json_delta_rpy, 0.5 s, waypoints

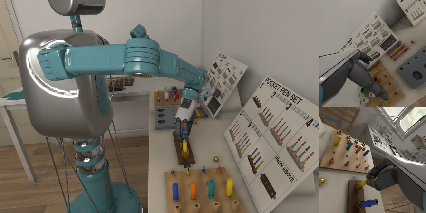R 473 -280 92, -5 -6 -100, -57 -82 8, 1, tips 16 39 124, 24 51 124, 6 58 125. L 409 238 225, 0 0 -100, -100 0 0, 96, tips 15 12 123, 21 -106 124, 4 -106 125. Base. Camera 388 -909 492, 0 92 -40, 100 -3 -7

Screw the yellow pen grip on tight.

{"right": {"position": {"x": 0.7, "y": -1.7, "z": 0.4}, "rotation": {"roll": -0.3, "pitch": -0.2, "yaw": -60.6}, "grip": 0.00, "thumb": {"thumb_x": -0.8, "thumb_y": 11.0, "thumb_z": -4.0}, "index": {"index_x": -0.9, "index_y": -2.0, "index_z": -1.0}, "middle": {"middle_x": -0.3, "middle_y": -7.3, "middle_z": -3.2}}, "left": {"position": {"x": -0.2, "y": 0.1, "z": -0.1}}, "base": {"forward": -0.1, "left": -0.1, "turn_left": 0.0}}
